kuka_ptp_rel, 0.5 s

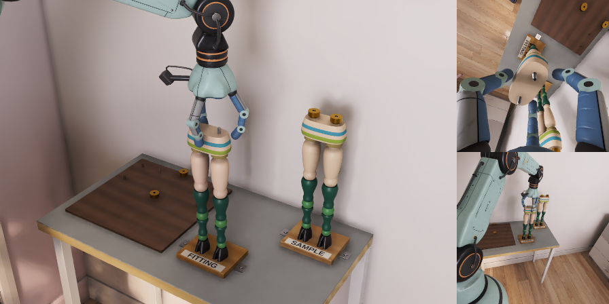R joints 35 33 73 5 68 -43, 478 -329 1055, 0 1 -100, 99 12 0, 73, tips 0 -45 146, 38 23 147, -38 22 147. Torso joints 291. Camera -302 -1070 1620, 65 58 -50, 66 -75 -1

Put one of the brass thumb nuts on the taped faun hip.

PTP_REL {A1 -2.59, A2 -5.27, A3 5.16, A4 -0.30, A5 -0.13, A6 -4.53}
GRIP(64.9)
SET_thumb({thumb_x 0.0, thumb_y 6.5, thumb_z -0.4})
SET_index({index_x -5.4, index_y -3.0, index_z 0.3})
SET_middle({middle_x 5.3, middle_y -3.2, middle_z 0.2})
